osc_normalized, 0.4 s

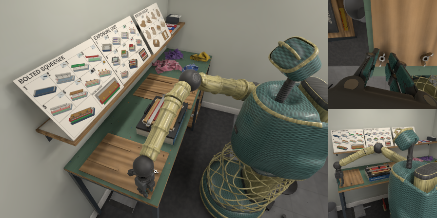R 704 377 42, 0 0 -100, -55 -83 0, 28. Camera 602 747 937, 4 -74 -68, -100 -8 2

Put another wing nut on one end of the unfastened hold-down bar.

[0.002, -0.001, -0.061, 0.000, 0.000, 0.000, 0.50]
